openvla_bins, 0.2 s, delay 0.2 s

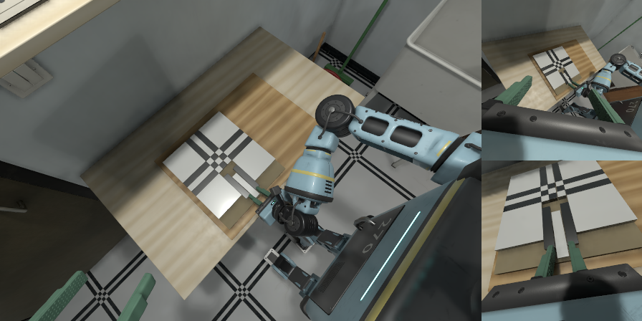R 53 117 770, -54 -28 79, 69 -69 23, 27. L -186 175 313, 17 -47 87, 97 -10 -24, 110. Base. Camera 806, -1 -32 -95

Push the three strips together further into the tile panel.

130 130 127 123 134 126 62 128 128 128 128 128 128 255 128 128 128
